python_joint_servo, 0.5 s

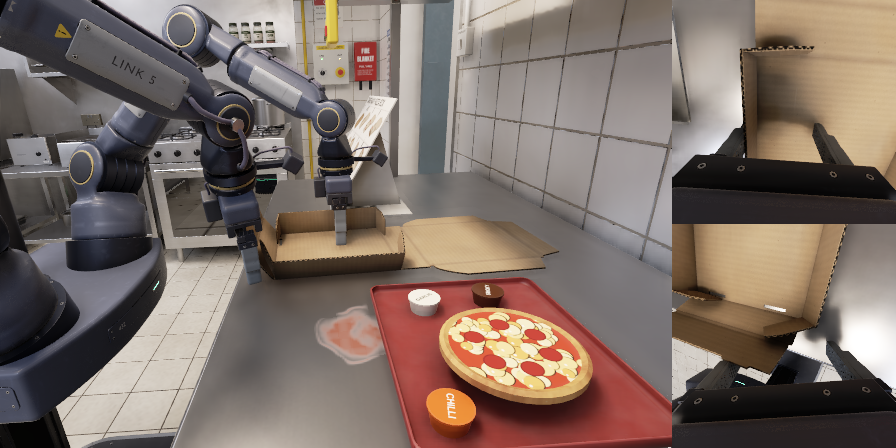R joints 13 26 37 113 -22 50 18, 389 -70 934, -2 31 -95, 31 -90 -30, 110. L joints -23 47 -13 79 -11 60 21, 546 100 895, 1 0 -100, 3 -100 0, 78. Torso joints 470. Base. Camera 510 -633 1170, 4 94 -33, 100 -5 -4
right.servo_j([0.221, 0.445, 0.639, 1.969, -0.378, 0.870, 0.313])
right.gripper.move(0.110)
left.servo_j([-0.403, 0.818, -0.235, 1.371, -0.196, 1.051, 0.370])
left.gripper.move(0.078)
torso.move(0.470)
base.move(0.000, 0.000, 0.000)

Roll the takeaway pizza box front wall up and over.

right.servo_j([0.295, 0.672, 0.734, 1.648, -0.294, 1.199, -0.008])
right.gripper.move(0.081)
left.servo_j([-0.422, 0.843, -0.245, 1.370, -0.211, 1.050, 0.391])
torso.move(0.469)
